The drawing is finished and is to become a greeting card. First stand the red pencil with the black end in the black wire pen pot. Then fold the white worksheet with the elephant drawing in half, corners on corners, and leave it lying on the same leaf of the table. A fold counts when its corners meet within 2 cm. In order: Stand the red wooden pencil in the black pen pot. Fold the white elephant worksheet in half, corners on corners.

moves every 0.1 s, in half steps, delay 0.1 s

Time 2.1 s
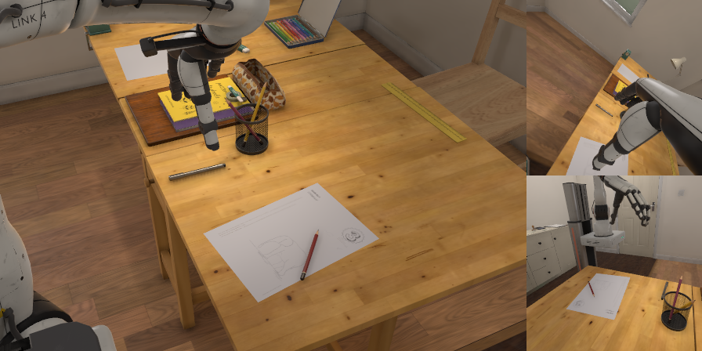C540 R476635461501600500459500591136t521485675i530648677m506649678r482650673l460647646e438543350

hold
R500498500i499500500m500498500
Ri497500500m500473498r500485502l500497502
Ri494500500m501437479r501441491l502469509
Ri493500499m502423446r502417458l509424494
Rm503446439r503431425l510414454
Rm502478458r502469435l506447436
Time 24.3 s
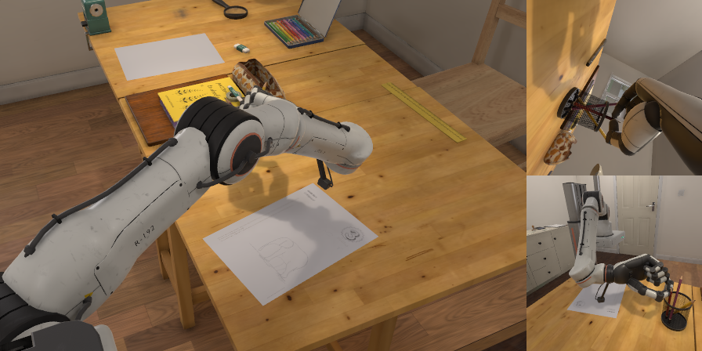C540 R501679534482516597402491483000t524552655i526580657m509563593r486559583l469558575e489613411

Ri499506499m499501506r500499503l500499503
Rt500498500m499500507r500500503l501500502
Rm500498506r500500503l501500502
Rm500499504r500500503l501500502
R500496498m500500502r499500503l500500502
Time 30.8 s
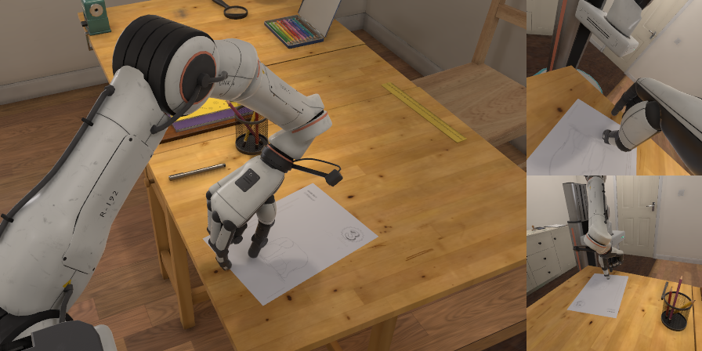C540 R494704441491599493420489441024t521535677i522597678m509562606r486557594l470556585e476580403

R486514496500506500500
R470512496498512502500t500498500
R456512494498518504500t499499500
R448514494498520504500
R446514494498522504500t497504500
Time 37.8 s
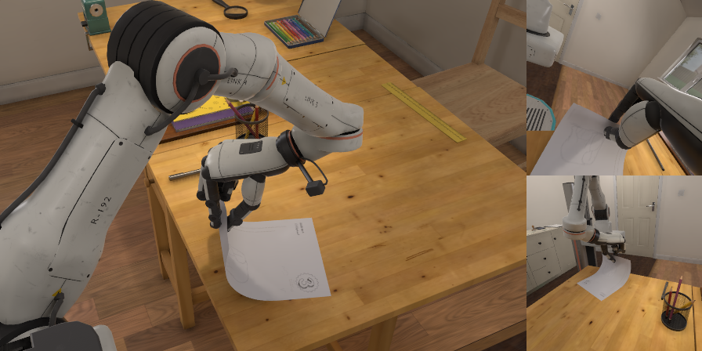C540 R484682445463593496407464509000t521542676i526561674m509564589r486561580l469559572e481572391

R556500506494500536500
R574520507496500526500
R580538509
R570546507498500494500
R554544506500500480500
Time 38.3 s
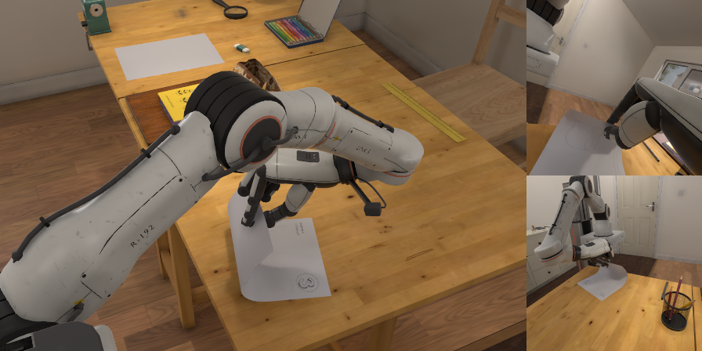C540 R500684446441580493420442511000t521542676i526561674m509564589r486561580l469559572e497597397

R540534504504500470500
R536528504506500464500
R536520506506500462500
R532516504504500466500
R520508502504500476500
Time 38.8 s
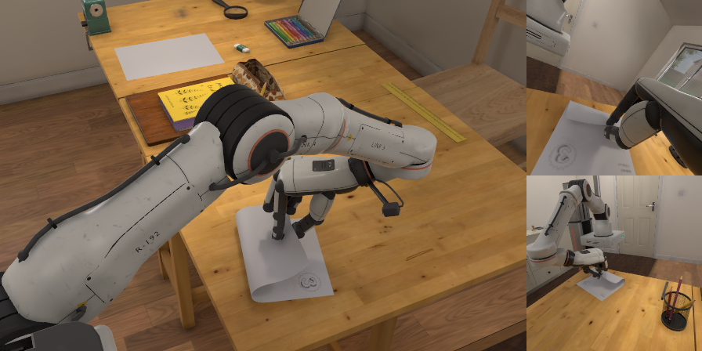C540 R513694448461592495408462510000t521543676i526561674m509564589r486561580l469559572e498598396

hold
hold
hold
R512504500500500496500
R524512500500502492500
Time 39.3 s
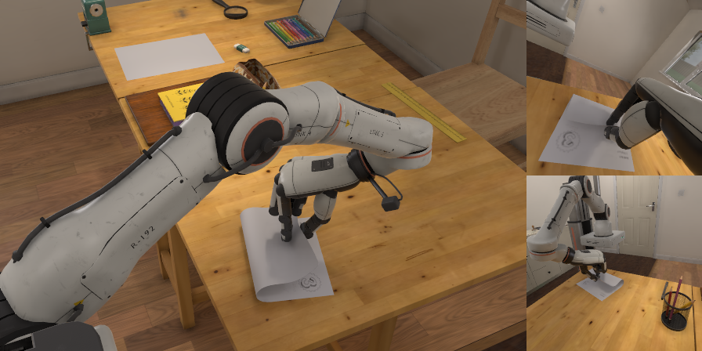C540 R516696448471596496405471509000t521543676i526561674m509564589r486561580l469559572e497595395

R534520500500504490500
R536522500500504488500
R532520502502502488500
R526518502502500488500
R514510502502500490500
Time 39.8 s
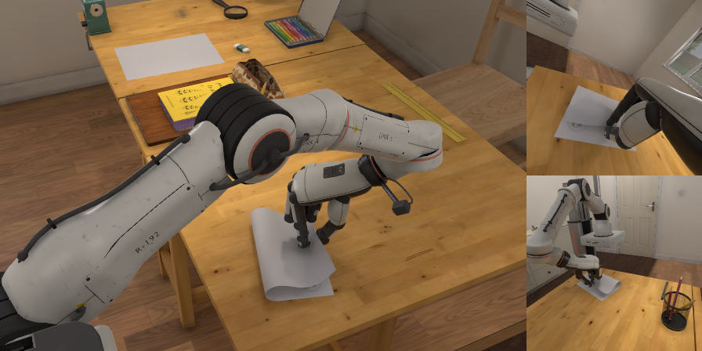C540 R525701449479598497403479512000t521543676i526561675m509564589r486561580l469559572e499599395

hold
hold
hold
R498500498500500496500i500499499
R496500496500500492500t501508498i499505501m500499503r500499502l501499502
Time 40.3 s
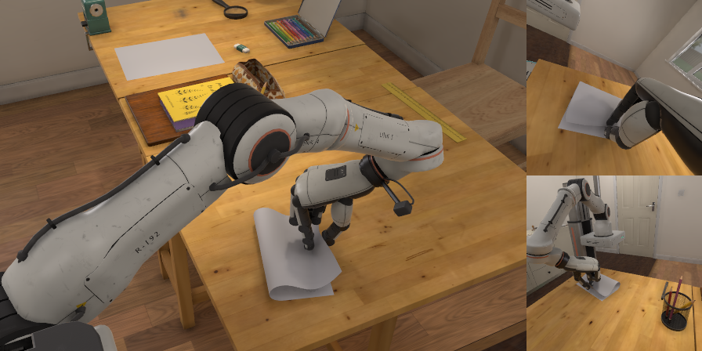C540 R527703449483599498402483512000t521543676i526561675m509564589r486561580l469559572e499598395

R496498496502500488500t500505500i497517504m500499508r500497509l501499505
R496498496502500488500t500502500i497519503m500498514r500497507l502496508
R496498496502500488500i496525504m500498511r500498510l501498509
R496498494502500488500i497519501m500500508r500499507l500499506
R498498494502500490500i499509500r500499504l500500503
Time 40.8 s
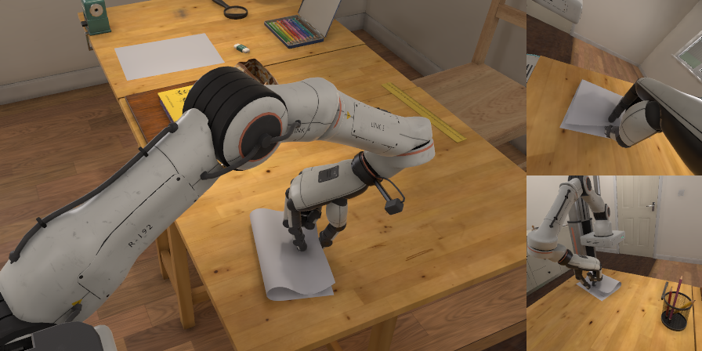C540 R527703448492600498401492512004t521545676i523579678m509561603r486558589l470555581e496591394

R498498494502500490500r500500502l500500502
R498498496502500488500
R496498496502500488500
R496498496502500490500
R496498496502498490500
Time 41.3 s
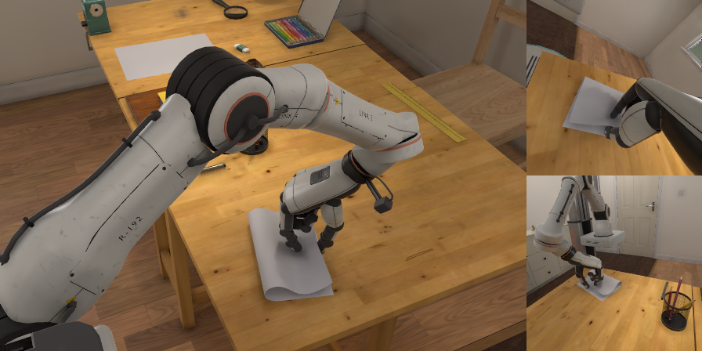C540 R527703447502600500401502512009t521545676i522588678m509562606r486557594l469556585e492584392

R496500496502500490500
R496500496502500488500
R496498496502500488500
R496498496502500490500
R496500496502500490500
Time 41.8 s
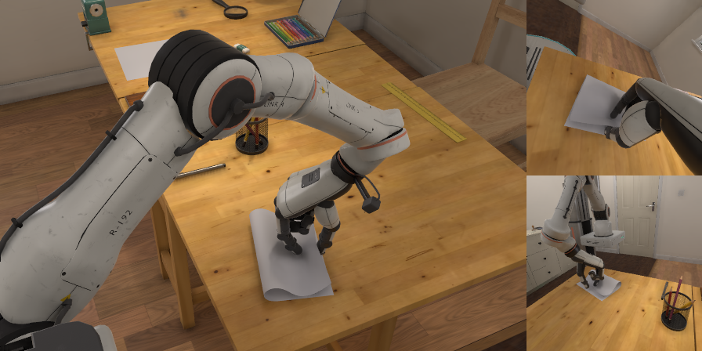C540 R527704447512599502401512512009t521544676i522588678m509562606r486557594l469556585e488578391

R496500496502500490500
R498502498
R498506498
hold
hold
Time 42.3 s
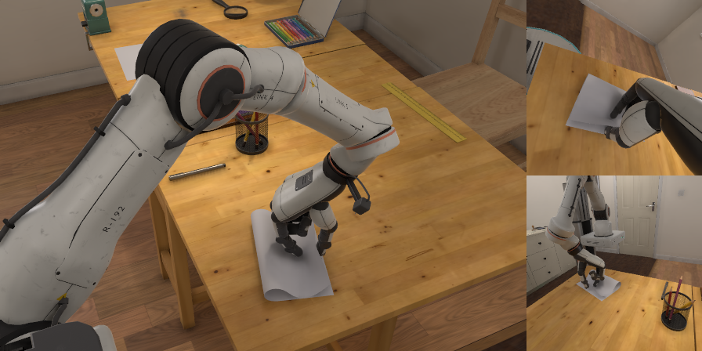C540 R527704446518598503402518512009t521544676i522587678m509562606r486557594l469556585e485575390

hold
Rt498481500
Rt497476501
R500502498500500498500t497476501
Rt497481499
Rt498487499
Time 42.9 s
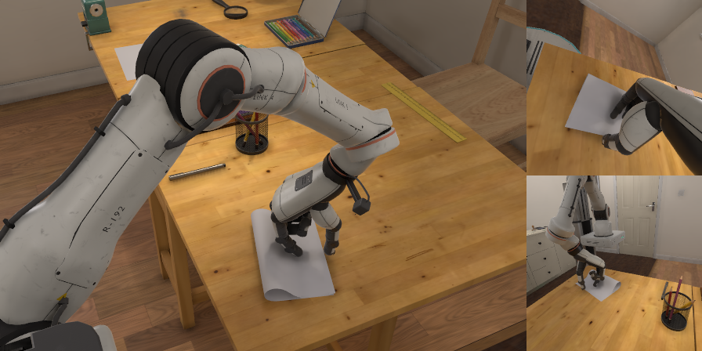C540 R527704446518598503402518512031t518522677i522587678m509562606r486557594l469556585e485575390

hold
Rt500497500
hold
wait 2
Rt503516500
Rt502521501
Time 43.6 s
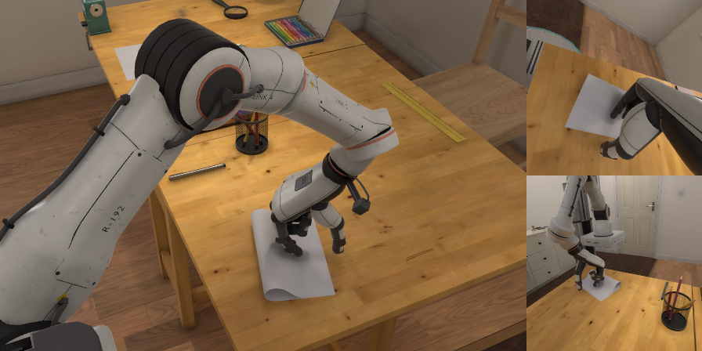C540 R527704446519598503402518512044t516509676i522587678m509562606r486557594l469556585e485575390

Rt501517501
Rt501515501
Rt502516500
Rt503516500
Rt503516499
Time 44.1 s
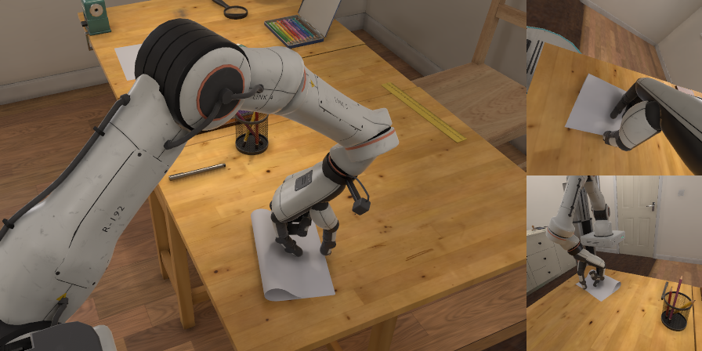C540 R527704446519598503402518512017t519536678i522587678m509562606r486557594l469556585e485575390

hold
hold
hold
hold
R502504500498500514500
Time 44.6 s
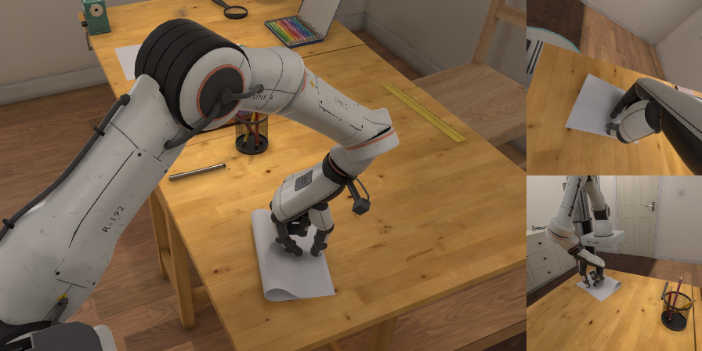C540 R527704446519598503402518512002t522552677i522587678m509562606r486557594l469556585e485575390

R504506502496500526500
R506508502496500528500
R506508500496500526500
R504506500496500524500
R504504500496500524500
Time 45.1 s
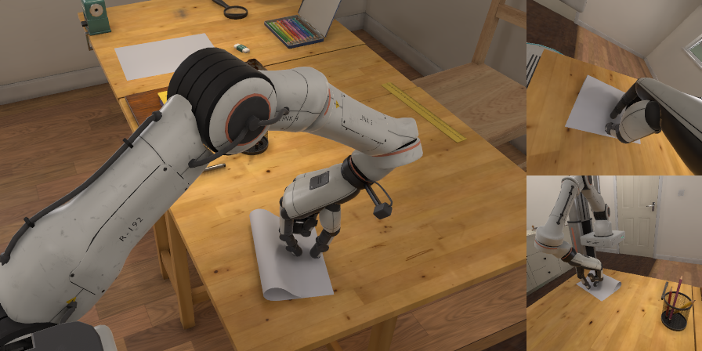C540 R528705447499600500401499511001t522552677i522587678m509562606r486557594l469556585e493587393

R504506500496500524500t499499500
R504506500496500524500
R500508500496500516500t498499500
Rt498498500
R494508498t497498501
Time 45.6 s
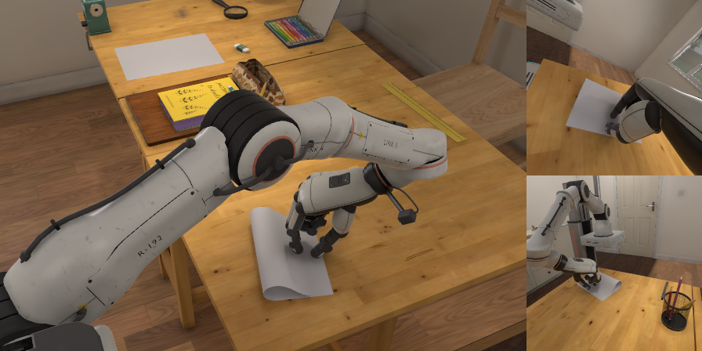C540 R528705447481598497402481512001t522553676i522587678m509562606r486557594l469556585e500601395

hold
hold
Rt497498500i503506500
hold
Rt496497500i502513503
Ri503513502
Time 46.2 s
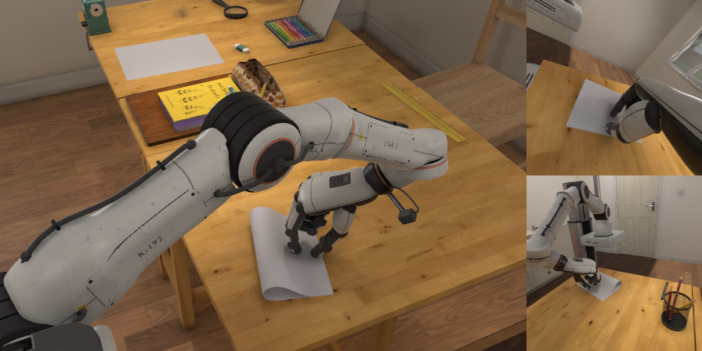C540 R528705447481598496402481512003t521553676i524592678m509562606r486557594l469556585e500601395

Ri504513502
Rt496498500i504513501
Rt496499501i502513501
Rt496500500i501513500
Rt496500500i500513499
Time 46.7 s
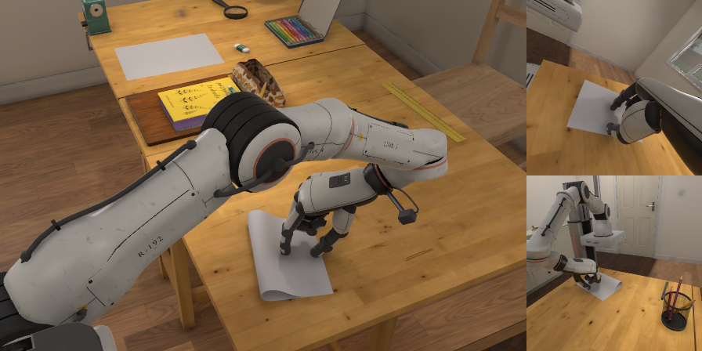C540 R528705447481598496402481512013t520554676i529613681m509562606r486557594l469556585e500601395

Rt497500500i501513499
Ri500513499
Rt498499500i501513498
Rt498499499i500513497
Ri501513497
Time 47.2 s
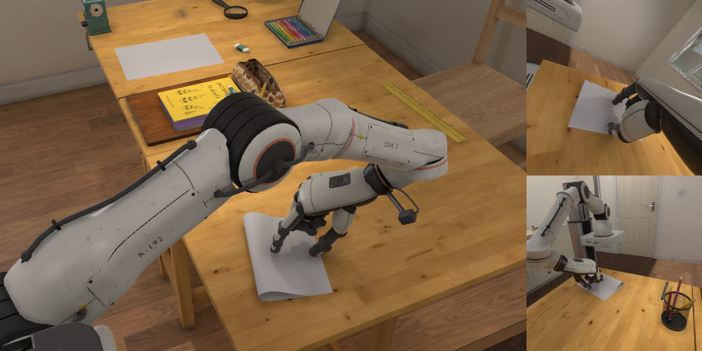C540 R528705447481598496403481512021t519556675i530634680m509562606r486557594l469556585e500601395

R494504498502500496500t499498499i501513497
R494504498502500492500t500499499i501510497
R492504498502500488500t501500499i501510497
R494504498502500484500t501502499i500508497
R492502498504500482500t500503500i500506498
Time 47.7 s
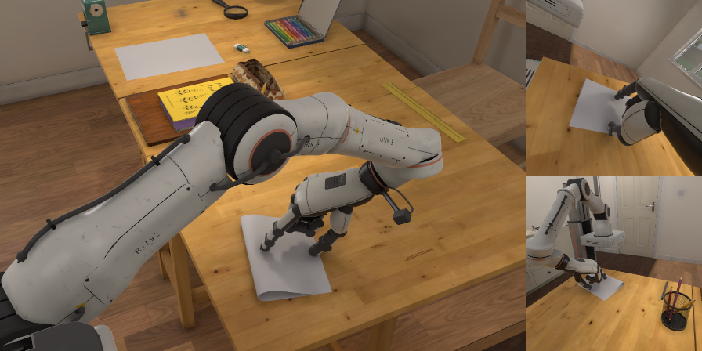C540 R528706447486599497402486512030t518556673i531653675m509562606r486557594l469556585e499597394

R492502498504500480500i500504498
R492502498504500480500
R492502498504500482500
hold
R496502498500498496500
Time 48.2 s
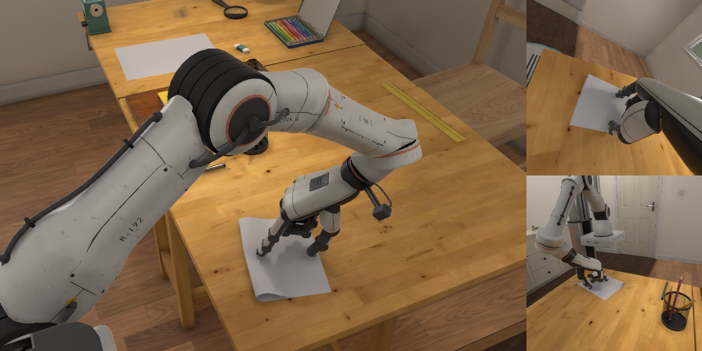C540 R528706447504600500401504512030t518559673i531658673m509562606r486557594l469556585e492584392

hold
R498502500500500498500i501505498
hold
Rt500501500i501502499
hold
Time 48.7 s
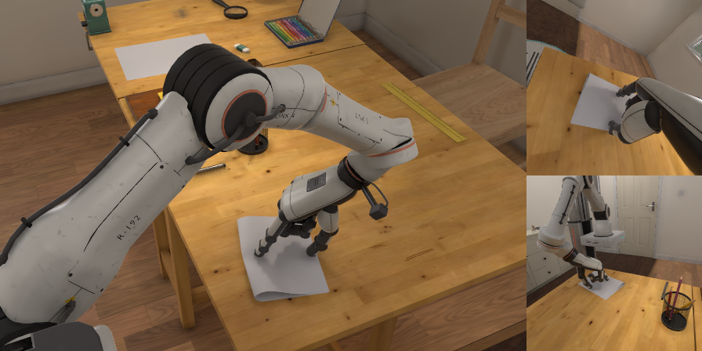C540 R527706447505600501401505511032t518560673i531662671m509562606r486557594l469556585e491584392

Ri500499501
hold
hold
hold
hold
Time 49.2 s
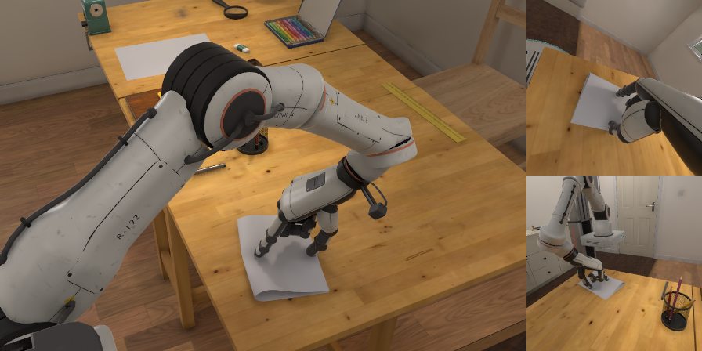C540 R527706447505600501401505511031t518560673i531661672m509562606r486557594l469556585e491583392

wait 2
R500502500500500506500
R500500500498500510500
R500500500498500508500
hold
R500502498
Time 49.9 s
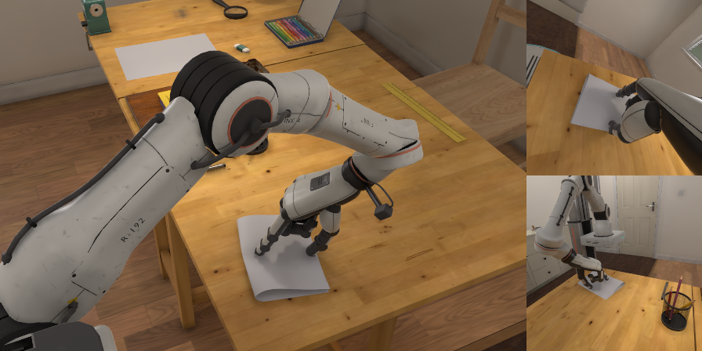C540 R527706447500600500401500511030t518560673i531660672m509562606r486557594l469556585e493586393

hold
hold
Ri501505497
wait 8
R498502498500500498500
R496502498500500496500
R496502498502500492500
R496502498502500492500
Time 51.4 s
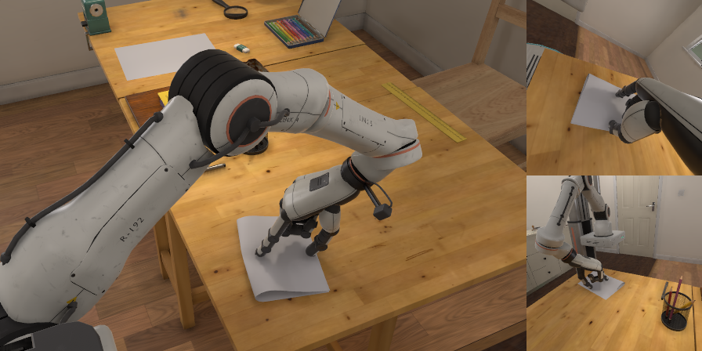C540 R527706447502600500401502511029t518561673i532659673m509562606r486557594l469556585e493585393

hold
hold
R498502500500500498500
hold
R498500500t500501500
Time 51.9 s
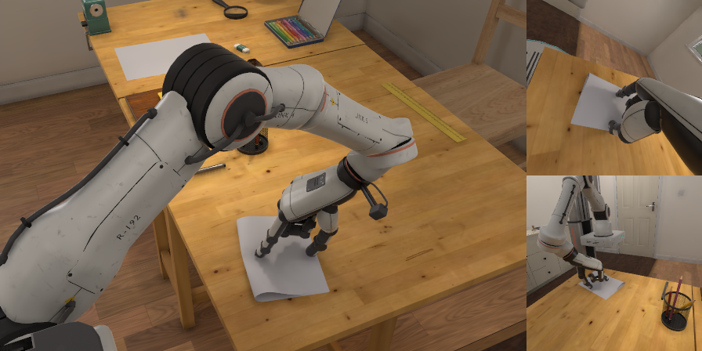C540 R527706446505600501401505511030t518560673i532660672m509562606r486557594l469556585e491583392

R498494500
R500486498
R502472488
R502466476500500500500
R500478456498500508500
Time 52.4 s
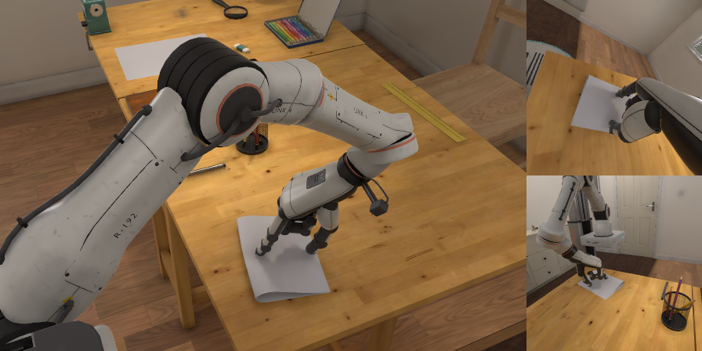C540 R528702445506600501401506511028t518561673i532659673m509562606r486557594l469556585e490581391

R496494442498502516500
R494502434496502520500
R492506436496500518500
R496516454
R498526474498500500500
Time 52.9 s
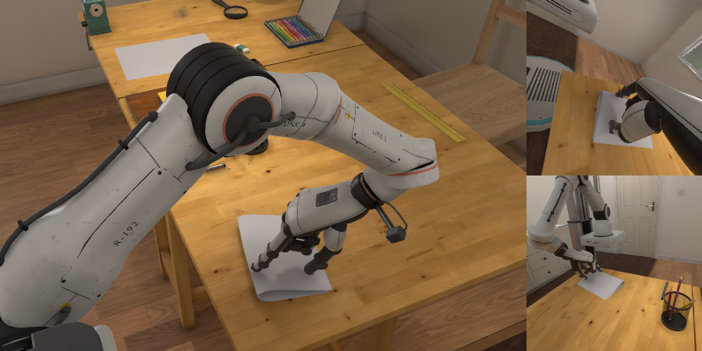C540 R526702430493600499401493512028t518561673i532659673m509562606r486557594l469556585e494580385

R498522490500500490500
R496512496502500482500
R494502498504500480500
R494500498504500484500
R496498500
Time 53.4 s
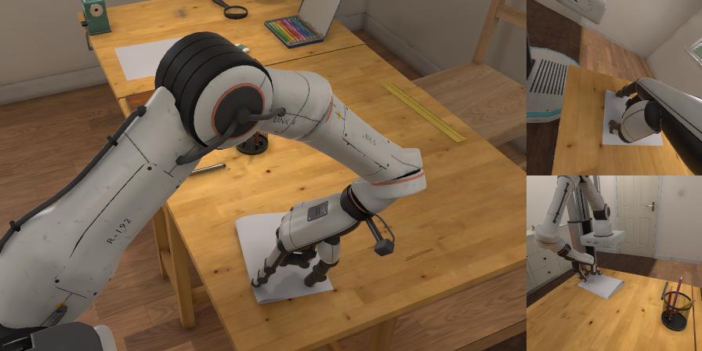C540 R526706427504600501401504512028t518561673i532659673m509562606r486557594l469556585e491576383

hold
R498490500
R498478502498500502500
R498470512498500508500
R498470528498500512500
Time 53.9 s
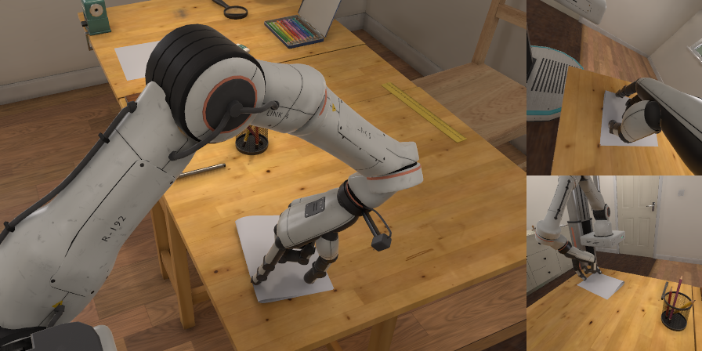C540 R525703428505600501401504512028t518561673i532659673m509562606r486557594l469556585e489573383

R492484552498500510500
R485498574498500508500
R483504586498500508500
R483504586498500508500
R483506584500500508500
